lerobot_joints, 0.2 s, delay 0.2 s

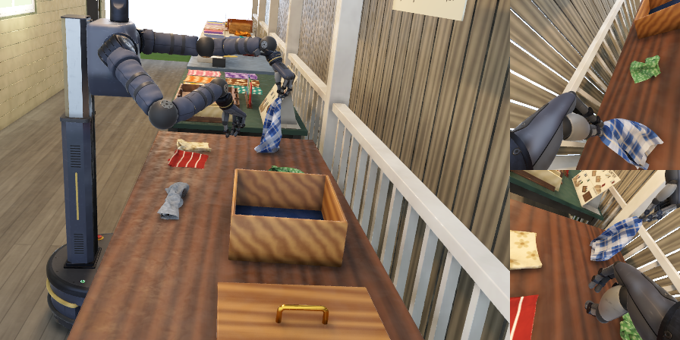R joints 46 48 -55 116 58 -64 11, 494 -133 123, 0 0 -100, 70 72 0, 23, tips 15 28 124, 24 66 125, 7 66 125, -10 40 66, -22 39 59. L joints 86 15 -74 53 83 -63 -8, 714 38 253, 0 0 -100, -71 70 0, 0, tips 13 -35 127, 22 -46 124, 5 -48 126, -10 -43 56, -22 -42 51. Torso joints 699. Base. Camera 325 -2143 686, 13 93 -33, 99 -11 8
{"right_j1.pos": 46.1, "right_j2.pos": 48.4, "right_j3.pos": -54.9, "right_j4.pos": 115.6, "right_j5.pos": 57.9, "right_j6.pos": -64.5, "right_j7.pos": 11.0, "right_grip.pos": 24, "right_thumb_x.pos": 15.3, "right_thumb_y.pos": 27.8, "right_thumb_z.pos": 124.0, "right_index_x.pos": 23.8, "right_index_y.pos": 66.2, "right_index_z.pos": 125.3, "right_middle_x.pos": 6.5, "right_middle_y.pos": 65.9, "right_middle_z.pos": 125.1, "right_ring_x.pos": -9.8, "right_ring_y.pos": 40.2, "right_ring_z.pos": 66.1, "right_little_x.pos": -21.6, "right_little_y.pos": 38.9, "right_little_z.pos": 59.4, "left_j1.pos": 85.9, "left_j2.pos": 14.8, "left_j3.pos": -74.1, "left_j4.pos": 53.2, "left_j5.pos": 83.0, "left_j6.pos": -62.8, "left_j7.pos": -8.5, "left_grip.pos": 0, "left_thumb_x.pos": 12.8, "left_thumb_y.pos": -35.0, "left_thumb_z.pos": 126.9, "left_index_x.pos": 22.1, "left_index_y.pos": -46.4, "left_index_z.pos": 124.2, "left_middle_x.pos": 4.6, "left_middle_y.pos": -48.2, "left_middle_z.pos": 126.4, "left_ring_x.pos": -9.7, "left_ring_y.pos": -42.6, "left_ring_z.pos": 55.9, "left_little_x.pos": -22.0, "left_little_y.pos": -41.7, "left_little_z.pos": 50.7, "t1.pos": 699.0, "forward.pos": 0.0, "left.pos": 0.0, "turn_left.pos": 0.0}

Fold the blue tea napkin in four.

{"right_j1.pos": 46.1, "right_j2.pos": 48.4, "right_j3.pos": -54.9, "right_j4.pos": 115.6, "right_j5.pos": 57.9, "right_j6.pos": -64.5, "right_j7.pos": 11.0, "right_grip.pos": 24, "right_thumb_x.pos": 15.2, "right_thumb_y.pos": 27.6, "right_thumb_z.pos": 124.0, "right_index_x.pos": 23.7, "right_index_y.pos": 65.8, "right_index_z.pos": 125.4, "right_middle_x.pos": 6.6, "right_middle_y.pos": 65.8, "right_middle_z.pos": 125.0, "right_ring_x.pos": -9.9, "right_ring_y.pos": 40.2, "right_ring_z.pos": 65.6, "right_little_x.pos": -20.9, "right_little_y.pos": 38.8, "right_little_z.pos": 59.0, "left_j1.pos": 86.9, "left_j2.pos": 15.4, "left_j3.pos": -74.1, "left_j4.pos": 54.6, "left_j5.pos": 82.3, "left_j6.pos": -63.7, "left_j7.pos": -5.8, "left_grip.pos": 0, "left_thumb_x.pos": 17.0, "left_thumb_y.pos": -64.7, "left_thumb_z.pos": 116.8, "left_index_x.pos": 20.5, "left_index_y.pos": -40.0, "left_index_z.pos": 120.9, "left_middle_x.pos": 4.6, "left_middle_y.pos": -37.7, "left_middle_z.pos": 120.3, "left_ring_x.pos": -9.8, "left_ring_y.pos": -42.2, "left_ring_z.pos": 56.1, "left_little_x.pos": -21.6, "left_little_y.pos": -41.6, "left_little_z.pos": 50.9, "t1.pos": 699.0, "forward.pos": -0.1, "left.pos": 0.0, "turn_left.pos": 0.0}
